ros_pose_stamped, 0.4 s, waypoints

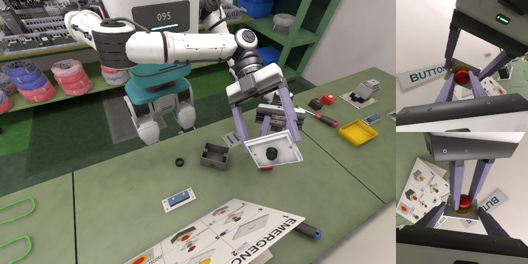R 667 10 320, 84 -28 -47, 54 50 68, 101. L 667 30 307, 51 -83 21, -81 -55 -19, 41. Base. Camera 782 -267 638, -54 36 -76, 53 85 3
right_pose: {position: {x: 0.6668, y: 0.0101, z: 0.3199}, orientation: {x: 0.479, y: 0.710, z: 0.140, w: 0.497}}
right_gripper: {position: 0.1006}
left_pose: {position: {x: 0.6674, y: 0.0297, z: 0.3065}, orientation: {x: 0.516, y: -0.359, z: 0.713, w: 0.311}}
left_gripper: {position: 0.0405}
base: {forward: 0.0000, left: 0.0000, turn_left: 0.000}

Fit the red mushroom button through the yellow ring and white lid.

right_pose: {position: {x: 0.6858, y: 0.0269, z: 0.3310}, orientation: {x: 0.422, y: 0.711, z: 0.143, w: 0.544}}
right_gripper: {position: 0.0906}
left_pose: {position: {x: 0.6869, y: 0.0445, z: 0.3158}, orientation: {x: 0.485, y: -0.318, z: 0.760, w: 0.292}}
left_gripper: {position: 0.0301}
